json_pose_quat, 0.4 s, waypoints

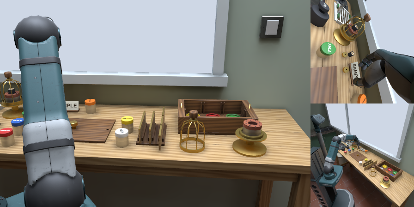R 275 638 118, 26 1 -96, -1 100 1, 40, tips 15 19 125, 24 74 126, 6 74 126. Camera -57 -495 516, 55 74 -38, 80 -60 -1
{"arm": {"position": [0.275, 0.638, 0.118], "rotation": [0.134, -0.004, 0.991, 0.006], "gripper": 0.040, "thumb": [0.015, 0.019, 0.125], "index": [0.024, 0.074, 0.126], "middle": [0.006, 0.074, 0.126]}}

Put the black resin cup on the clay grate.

{"arm": {"position": [0.236, 0.737, 0.071], "rotation": [0.134, -0.045, 0.990, 0.015], "gripper": 0.039, "middle": [0.006, 0.073, 0.125]}}
